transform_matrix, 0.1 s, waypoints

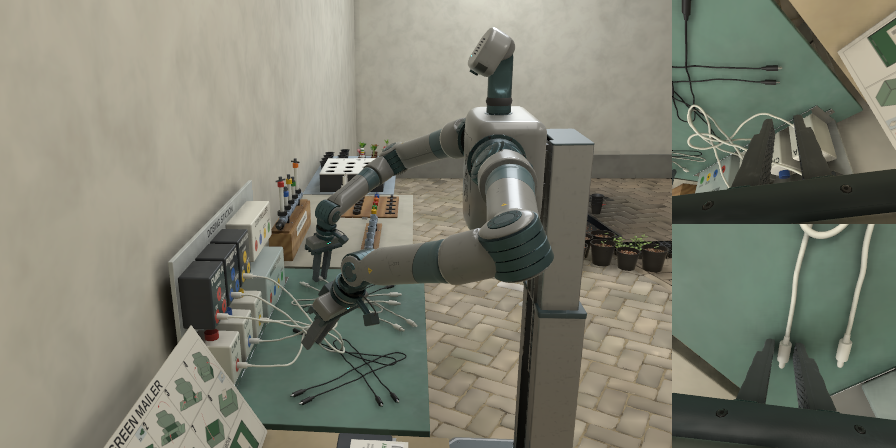R 589 -384 15, 17 -17 -97, 72 69 0, 25. L 495 404 195, 47 -33 -82, 58 82 0, 25. Base. Camera 288 1671 887, 11 -94 -31, -99 -11 -3
right matrix: -0.670 0.723 0.169 0.589 0.702 0.691 -0.173 -0.384 -0.242 0.003 -0.970 0.015; gripper: 0.025
left matrix: -0.666 0.579 0.471 0.495 0.472 0.816 -0.335 0.404 -0.578 0.000 -0.816 0.195; gripper: 0.025
base: 0.000 0.000 0.000

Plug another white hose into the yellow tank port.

right matrix: -0.682 0.713 0.166 0.589 0.691 0.701 -0.176 -0.384 -0.242 -0.006 -0.970 0.014; gripper: 0.000
left matrix: -0.669 0.575 0.472 0.495 0.468 0.818 -0.333 0.404 -0.578 -0.002 -0.816 0.195
